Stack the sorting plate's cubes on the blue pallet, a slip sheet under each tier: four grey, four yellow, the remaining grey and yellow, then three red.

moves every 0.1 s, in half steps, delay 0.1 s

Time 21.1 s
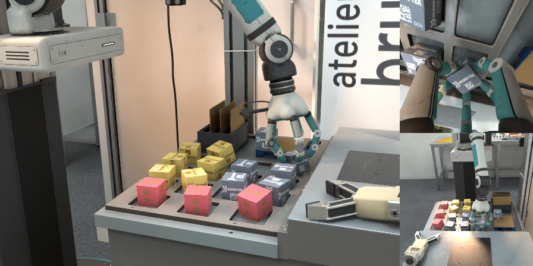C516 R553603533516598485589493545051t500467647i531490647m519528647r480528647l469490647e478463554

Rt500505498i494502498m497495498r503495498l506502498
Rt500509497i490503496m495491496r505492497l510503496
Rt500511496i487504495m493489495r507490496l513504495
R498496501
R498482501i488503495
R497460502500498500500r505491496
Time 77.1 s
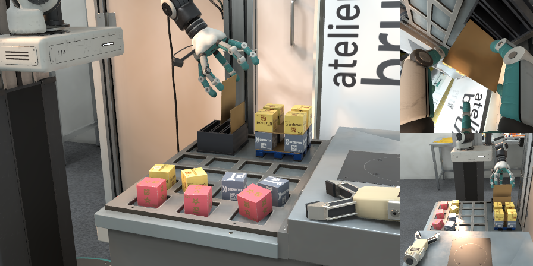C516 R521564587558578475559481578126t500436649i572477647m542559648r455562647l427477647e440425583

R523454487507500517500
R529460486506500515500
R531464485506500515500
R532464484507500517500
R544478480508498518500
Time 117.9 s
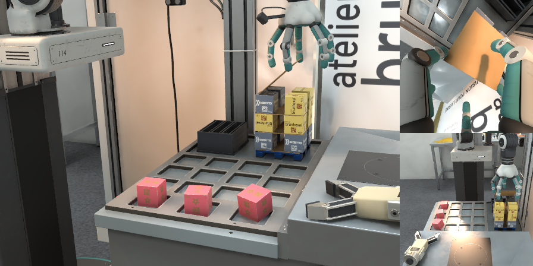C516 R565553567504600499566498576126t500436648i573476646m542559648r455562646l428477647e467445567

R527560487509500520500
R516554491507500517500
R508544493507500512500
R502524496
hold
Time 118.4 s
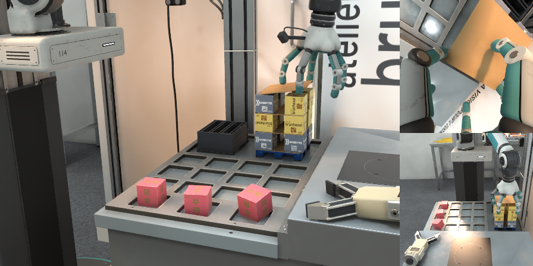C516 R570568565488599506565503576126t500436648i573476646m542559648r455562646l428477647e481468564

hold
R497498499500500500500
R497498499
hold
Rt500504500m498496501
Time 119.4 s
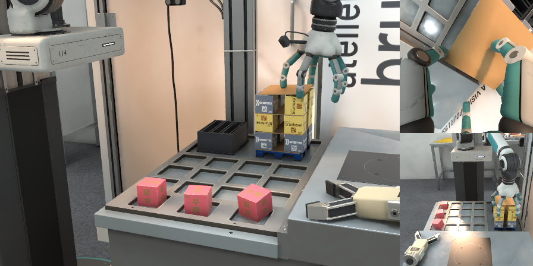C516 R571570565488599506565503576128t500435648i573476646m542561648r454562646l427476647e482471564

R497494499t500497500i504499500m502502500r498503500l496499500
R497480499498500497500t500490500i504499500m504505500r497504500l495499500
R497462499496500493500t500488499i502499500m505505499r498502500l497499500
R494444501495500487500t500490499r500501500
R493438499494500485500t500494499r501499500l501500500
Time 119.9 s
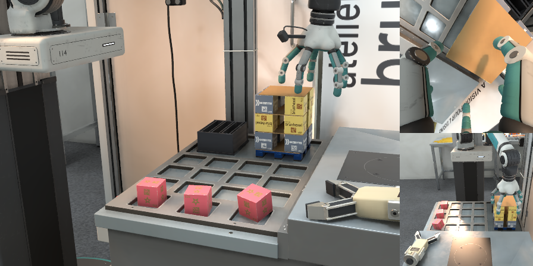C516 R571565565491600505566502576143t500424648i578475646m547565648r452566646l422475647e481467564

R495456499497500490500m500500499
Rt500498499
hold
hold
R489500485t500501500i498501500m499499500r501498500
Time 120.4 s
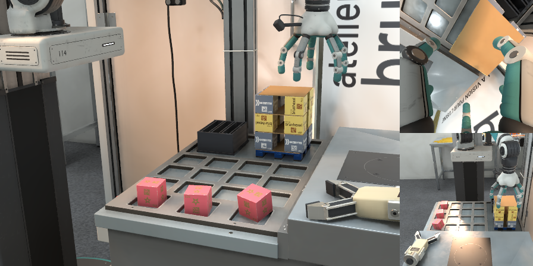C516 R570558565497600503566500576145t500420647i577475646m547565647r453565646l423475647e476458565

R479504468501502497500t500505500i494502500m497496500r503495500l504501500
R465512439502502496500t500508500i491503500m496493500r505493500l507502500
R456518419505502497500t500511500i490504500m494492500r506492500l510503499
R450522404505502497500i490504500m494491500r507491500l510503499
R449522402505502497500t500506500i489504500m493491500r507491500l510503500
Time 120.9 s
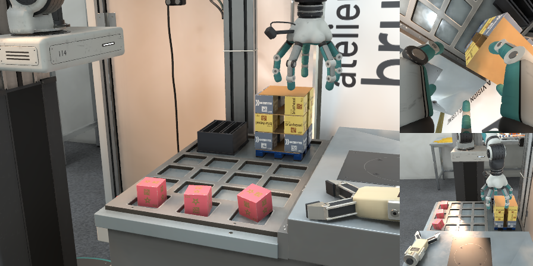C516 R563561551499600505567497574126t500429647i568478646m542558647r458558646l431478647e473454559

R447522403504502495500t500504500i489503500m493491500r507491500l510503500
R447522403502502496500t500505500i489503500m493490500r507491500l511504500
R447524403503502498500t500507500i489503500m493490500r507490500l511504500
R447524403505502497500t500508500i489504500m493490500r507490500l511504500
R446522402505502497500t500509500i489504500m493490500r507490500l511504500
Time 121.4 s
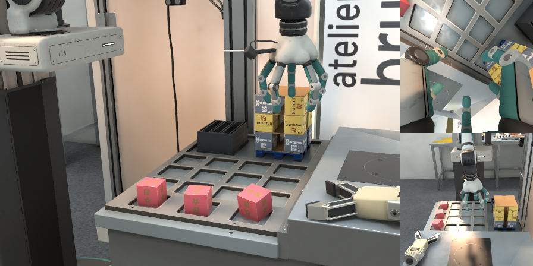C516 R551568528502600509568492573101t500437647i553483646m533545647r467545646l445482646e467449546

R448522401504502495500t500508500i490503500m494491500r506492500l511504500
R449524402502502496500t500509500i496501500m497496500r503496500l505501500
R447524403503502498500t500510500i496501500m498497500r502497500l505501500
R447522403505502497500t500511500l503501500
R447524403505502497500t500502500i494502499m496494499r504495499l506502499
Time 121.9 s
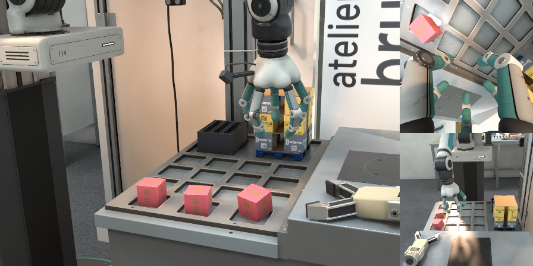C516 R536575500506599514569486571074t500452647i542486646m526535647r475535647l458486647e462450532

R448532405504504495500t500501500i499500500m499499500r500499500l501500500
R451542410t500502500l501500500
R458556423503502498500t500505499i498501499m498498499r501498499l503501499
R468568440503502498500t500501500i501500500m501501500r499501500l499500500
R480562465502502496500t500501500
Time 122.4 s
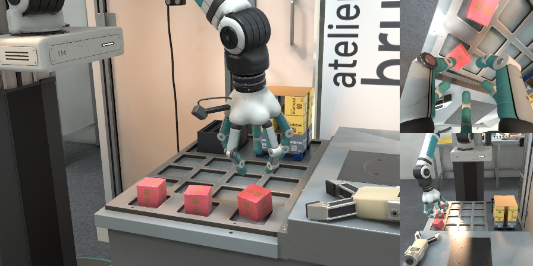C516 R524587477509598519570480569065t500458646i538487646m523532646r476532646l462487646e459458517

R492542491r499502501l498500501
R498518501
hold
hold
hold
hold
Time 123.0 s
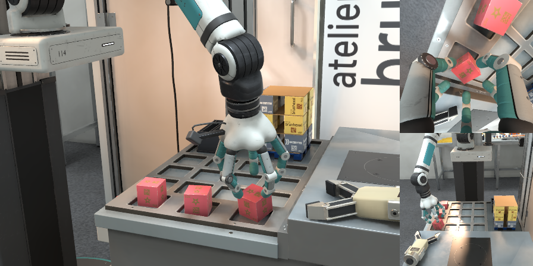C516 R523595474511598519570479568068t500458646i540487646m525533646r475534647l460487647e459465513

R503512505502498499500t500503500i498501501m498498500r502497500l504501500
R505526509504498500500t500505500i496501501m497496500r503496500l505501500
R503530510r503496500l505501500
R502526508t500505500i495502500m497496500r503496500l505502500
R501518506t500505500i494502500m497496500r503496500l505502500
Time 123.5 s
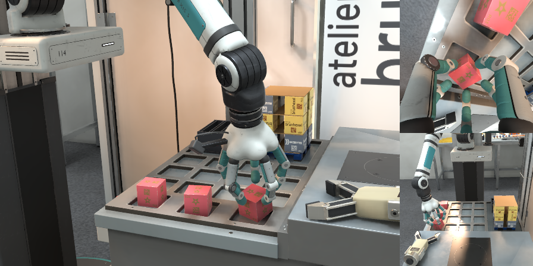C516 R524600475510597521569478569059t500463646i537488647m522530646r478531647l464488647e461469512

R499512503t500505500i494502500r503496500l505502500
R498504501t500505500i494502500m497496500r503496500l505502500
R498502501t500499500i494502500m500501500r500499500l505502500
Rt500501499i498501499m499499499r501498499l502500499
Rt500505498i494502497m497494497r504493497l506501497
Rt500509497i490503495m494490496r507489495l510503495
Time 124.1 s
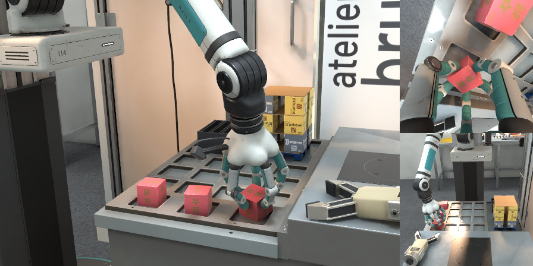C516 R524602476511597521569478569053t500466647i530490648m520528647r480528647l469491647e462471512

Rt500510497i487504495m493489496r508488495l512504495
R498496501
R498482501r506490496
R499464505i488503495
R504446532497496499500m495491496
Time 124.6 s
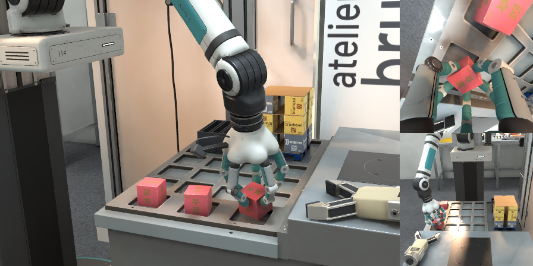C516 R524600476511597521569478569048t500468646i529491647m518526646r482526646l470491646e462470512

R511438563494490501500
R515440588492488502500
R516446597495488503500
R515450600495490503500
R515450600494490501500
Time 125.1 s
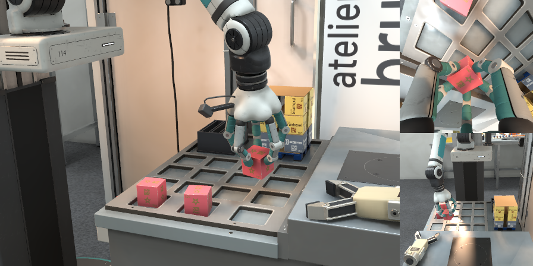C516 R528586495508598517563482575048t500467646i529491646m518526646r482526646l470491646e461455524

R516452601494488501500m496490497r505490496l512503496
R516452601495488503500
R515452600495488503500
R515450600494488501500
R515450600494488501500
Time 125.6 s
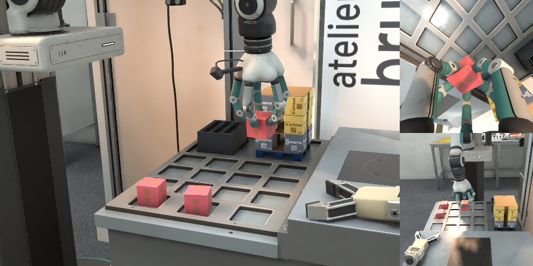C516 R533573522505599511555489583048t500467646i529491646m518526646r482526646l470491646e460443541

R515452600495488503500r504489496
R517452599495488503500
R517452599494490501500
R515452600494490501500
R512454599495488503500
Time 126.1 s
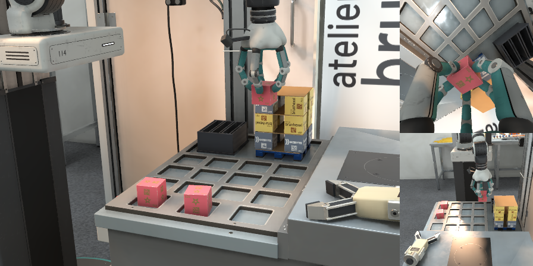C516 R537562546502600505547495588048t500467647i529490646m518526646r482526646l470490646e457436557

R515466595497488502500
R515482588496490500500
R508506555
R501520522498498501500i488502495m497490496r503490496l512503495
R498518501
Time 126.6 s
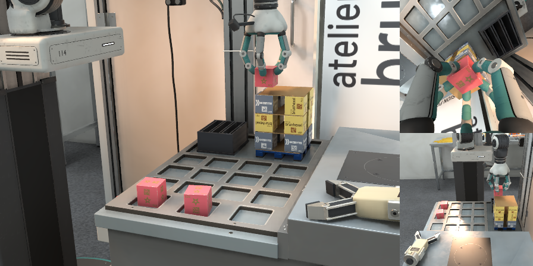C516 R541557569500600500540500592048t500467647i529490646m518526646r482526646l470490646e457435567

hold
R497498499502500499500
hold
hold
R499506498t500507497i491502496m498493498r502493498l509503496
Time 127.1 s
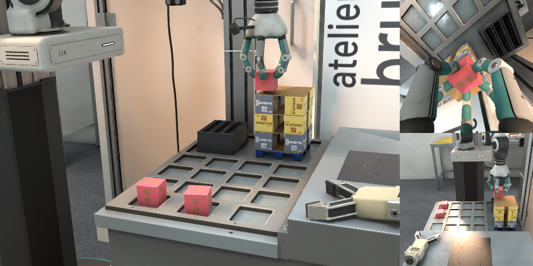C516 R541559569500600500539500592048t500467647i529490647m518525646r482526646l470490646e458436568

R500512500t500503499i497501499m499498499r501498499l503501499
R500510500501500502500t500499500i501500500m500501500r500501500l499500500
R498504501
Rt500499500m501500500r499500500
R496496498t500499500i501499500m501500500r499500500l499500500
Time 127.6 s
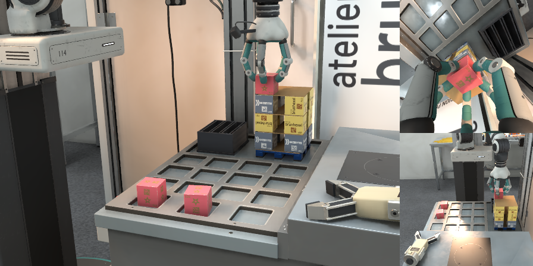C516 R542561570499600501539500592051t500465647i531490647m519527646r482527646l469490647e460437568

R496484498t500497500i503499500m502502500r497502500l497499500
R495466496t500493500i508497500m505506500r495506500l492497500
R487444482t500493500i508498500m505507500r495506500
R477434460499498498500t500496500m504505500
R463456436500494500500
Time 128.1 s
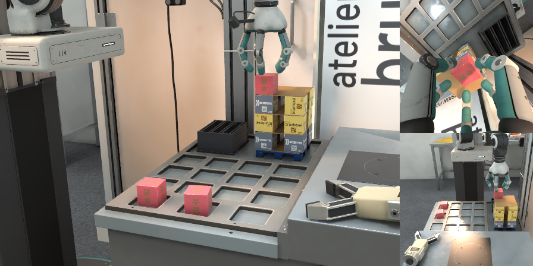C516 R541555568500600500539500592063t500459647i537488647m522531646r477532646l463488647e456434567

R454492418500494500500
R452524412498494501500
R453538414498494501500
R454546416500494500500
R453546417500496500500
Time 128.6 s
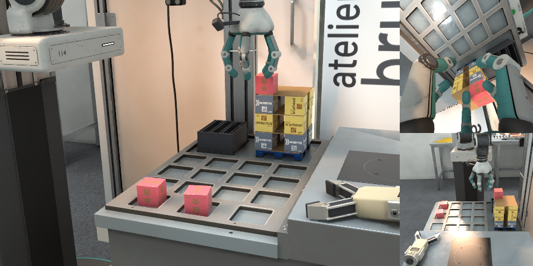C516 R529555546500600500534500594068t500458647i540487647m524534646r476534646l460487647e449429559

R452546415499494498500
R452546415497494499500
R453546417498494501500
R453546417500494500500
R453546417499496498500
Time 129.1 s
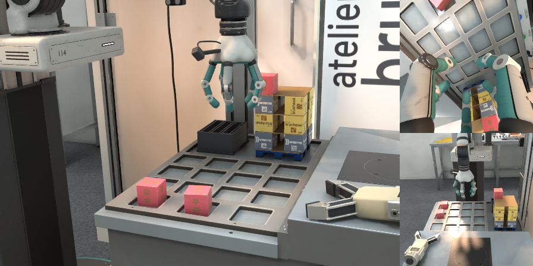C516 R517568523500600501529500596068t500458647i540487647m524534646r476534646l460487647e450432549

R452546415497496499500
R454546416497494499500
R454546416500494500500
R453546417500494500500
R454548418497494499500
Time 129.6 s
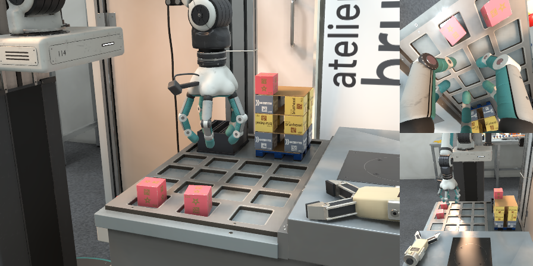C516 R505581501500600501524499597068t500458647i540487647m524534646r476534646l460487647e451437535

R456552424497496499500
R462554434498496501500
R476548458
R490536483
R496518498
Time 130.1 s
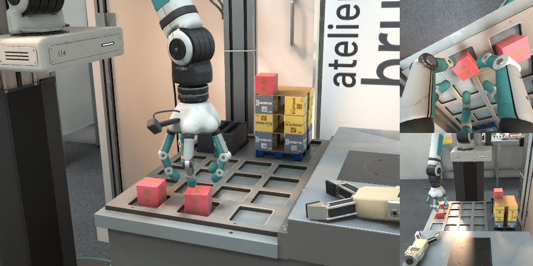C516 R496595485500600501520500598068t500458647i540487647m524534646r476534646l460487647e452447522

R498504501499500498500
hold
R498498501
R498502501t500503500i498501500m500499501r501499501l502501500
R499512503t500506500i495502500m498496501r503496501l505502500
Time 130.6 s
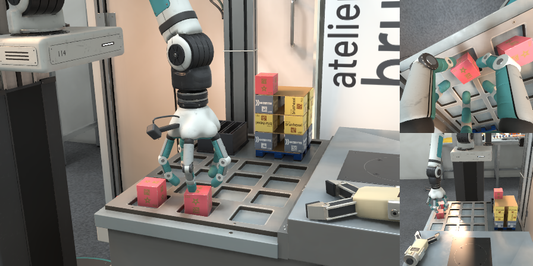C516 R496596485501600500520500598068t500458647i540487647m524534646r476534646l460487647e453448521

R500524504t500506500i495502500m497496500r503496500
R499530503t500506500i494502500m496495500r503495500l505502500
R500528500t500506500i494502500m496495500r504495500l505502500
R500518500t500506500i494502500r503495500l505502500
R498510501t500503500i494502500m497495500r504495500l505502500
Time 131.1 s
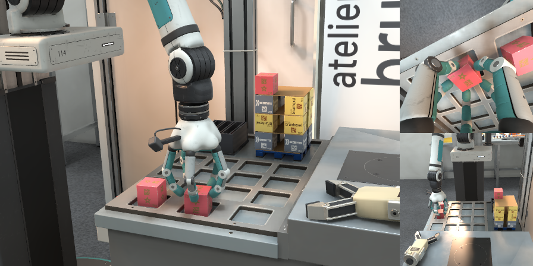C516 R496603485500600500520500598053t500466647i532490647m520528647r480528647l467489647e455452519

R498506501t500501499i494502499m500499499r500499499l505501499
R498504501t500505498i496501498m498496498r502496498l503501498
Rt500509497i492502497m496493497r504492497l507502497
Rt500512496i488503495m493489495r507488495l511503495
Ri487503495m493488495r507488495l512503496
hold
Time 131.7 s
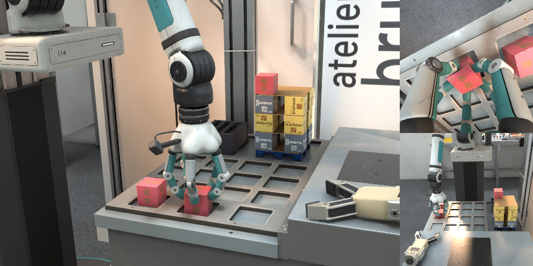C516 R496604485500600500520500598048t500468647i529491647m518526646r482526646l470491646e456454519

R498496501
R498484501m494490496
R500466504
R510442526
R524428551500502500500
R535426570500504500500
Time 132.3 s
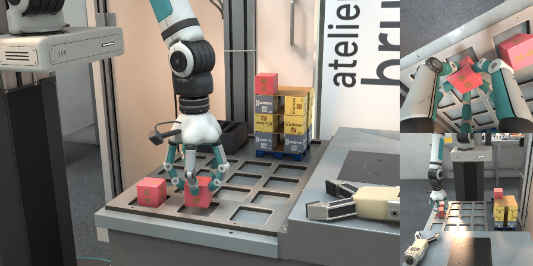C516 R496600486500600500520500598048t500468647i529491647m518526646r482526646l470491646e454449522

R537432578500504500500m495489496r505489495l512502495
R539434581500504500500
R539436581503506501500
R541434580
R539434581502504499500
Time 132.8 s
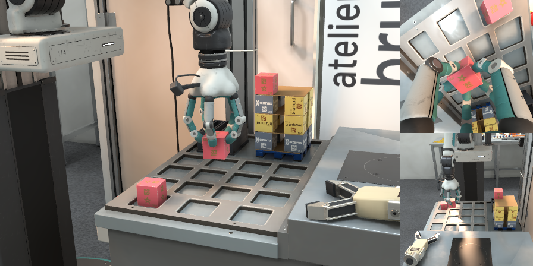C516 R508579508500600499524501597047t500468647i529491647m518526646r482526646l470490646e452436538

R539434581502504499500
R539436581502504499500
R540436578500504500500i487502494m496490496r504489496
R540434578500504500500
R538432579503504501500
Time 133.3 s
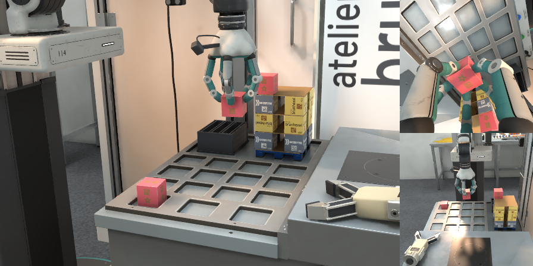C516 R518564527501600499528500596047t500468647i529491647m518526646r482526646l470490646e447429552

R538434579503504501500
R540434578502504499500
R539436581502504499500
R539434581502504499500
R538434579
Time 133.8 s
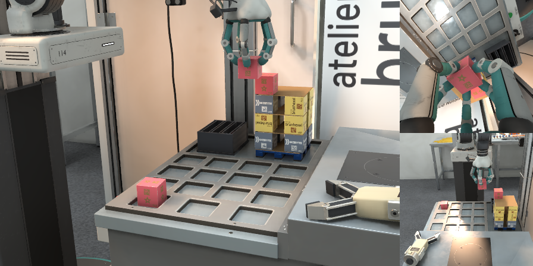C516 R530545551501600499532500595047t500468647i529491646m518526646r482525646l470490646e445426561

R538434579500504500500i487502495m497490497r504489496
R538442579500504500500
R537478578503504501500
R536520572503504501500
R531562558502504499500
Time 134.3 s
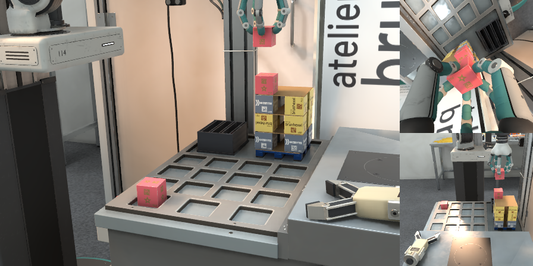C516 R541531572500600499535501594047t500468647i529491646m518526646r482525646l470490646e447428569

R521586545501504497500
R514596533502504499500
R511588528502504499500
R508566518m497490497r503490497l513502496
R500542509
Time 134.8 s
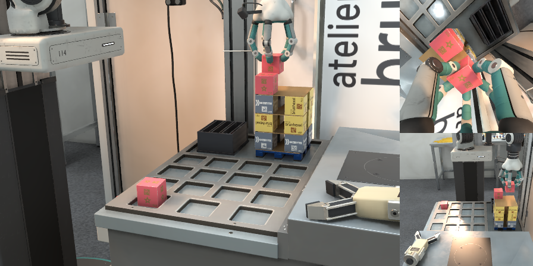C516 R548552585500600500539500592047t500468647i529491646m518526646r482525646l470490646e460438574

R498520501
hold
hold
hold
hold
R498504501497500499500t500509497i490501496m498493498r502492497l510501496
